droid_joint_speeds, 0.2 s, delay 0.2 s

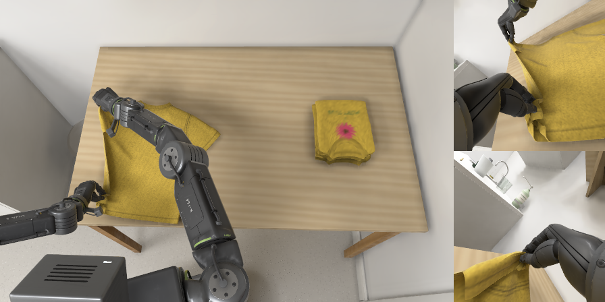R joints 87 0 -130 38 70 5 49, 753 45 919, 41 29 -86, 70 51 50, 0, tips 15 32 105, 17 45 106, 4 42 106, -10 38 103, -23 39 92. L joints 92 45 -125 124 22 -53 110, 464 103 855, 3 -22 -98, -100 9 -5, 0, tips 10 -33 105, 17 -44 106, 6 -45 106, -11 -39 102, -23 -40 91. Torso joints 714. Base. Camera 20 -228 1952, 40 -7 -91, -26 -96 -4

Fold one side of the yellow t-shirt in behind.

[0.06, -0.01, -0.18, 0.03, 0.01, 0.03, 0.17, 1.00, 0.000, 0.000, 0.000, 0.000, 0.000, 0.000, 0.000, 0.000, 0.000, 0.000, 0.000, 0.000, 0.000, 0.000, 0.000, 0.00, -0.03, 0.00, 0.00, 0.00, -0.04, 0.00, 1.00, 0.000, 0.000, 0.000, 0.000, 0.000, 0.000, 0.000, 0.000, 0.000, 0.000, 0.000, 0.000, 0.000, 0.000, 0.000, 0.000, 0.000, 0.000, 0.00]
